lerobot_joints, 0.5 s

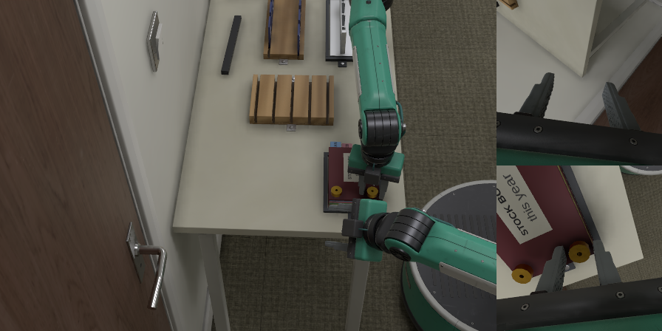R joints 83 -8 -100 85 -96 80 -161, 453 193 54, -1 0 -100, -97 25 1, 34. L joints 63 89 -74 120 -84 31 -149, 545 374 174, 59 -50 -64, 9 82 -56, 60. Torso joints 602. Base. Camera 606 1166 1345, 8 -62 -78, -100 -6 -5
{"right_j1.pos": 82.8, "right_j2.pos": -8.1, "right_j3.pos": -100.3, "right_j4.pos": 85.2, "right_j5.pos": -96.1, "right_j6.pos": 79.9, "right_j7.pos": -161.1, "right_grip.pos": 31, "left_j1.pos": 63.0, "left_j2.pos": 88.6, "left_j3.pos": -74.5, "left_j4.pos": 119.9, "left_j5.pos": -83.9, "left_j6.pos": 30.9, "left_j7.pos": -149.4, "left_grip.pos": 54, "t1.pos": 602.0, "forward.pos": 0.0, "left.pos": 0.0, "turn_left.pos": 0.0}

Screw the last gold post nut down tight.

{"right_j1.pos": 81.0, "right_j2.pos": -7.8, "right_j3.pos": -98.8, "right_j4.pos": 85.4, "right_j5.pos": -98.4, "right_j6.pos": 81.5, "right_j7.pos": -107.8, "right_grip.pos": 16, "left_j1.pos": 63.0, "left_j2.pos": 88.6, "left_j3.pos": -74.6, "left_j4.pos": 119.9, "left_j5.pos": -83.9, "left_j6.pos": 30.8, "left_j7.pos": -149.5, "left_grip.pos": 54, "t1.pos": 603.0, "forward.pos": 0.0, "left.pos": -0.1, "turn_left.pos": 0.0}
